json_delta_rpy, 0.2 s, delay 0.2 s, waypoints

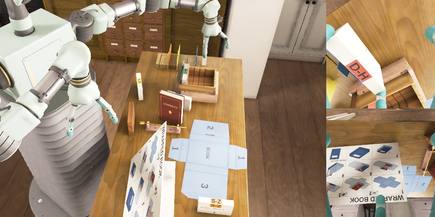R 378 -59 348, 0 0 -100, 0 100 0, 142, tips 0 -82 147, 71 41 147, -71 41 147. L 341 783 126, 13 8 -99, 85 51 15, 135, tips 0 74 146, 67 -37 146, -66 -37 146. Base. Camera 985 -456 1098, -43 55 -72, 79 61 0

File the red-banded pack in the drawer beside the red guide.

{"right": {"position": {"x": 0.0, "y": 0.0, "z": 0.2}, "rotation": {"roll": 0.1, "pitch": -0.1, "yaw": 0.0}}, "left": {"position": {"x": 24.0, "y": -67.2, "z": 66.6}, "rotation": {"roll": -0.2, "pitch": 0.2, "yaw": 0.5}, "grip": 0.85, "thumb": {"thumb_x": 0.0, "thumb_y": 0.1, "thumb_z": -0.1}, "index": {"index_x": -15.0, "index_y": 2.0, "index_z": 3.0}, "middle": {"middle_x": 14.0, "middle_y": 2.0, "middle_z": 3.0}}, "base": {"forward": -0.5, "left": 0.3, "turn_left": 0.0}}
